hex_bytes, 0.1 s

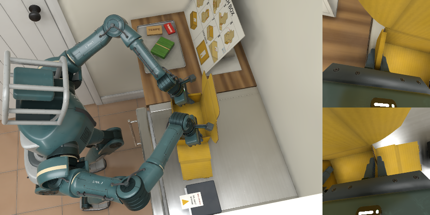R 120 1188 451, 41 91 5, 11 0 -99, 8. L 97 1239 653, 52 85 6, 11 0 -99, 9. Base. Camera 1262, -3 89 45, 100 3 0

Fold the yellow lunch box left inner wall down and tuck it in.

7E489779B807720804EA880C8057F2800800800EDA800800800
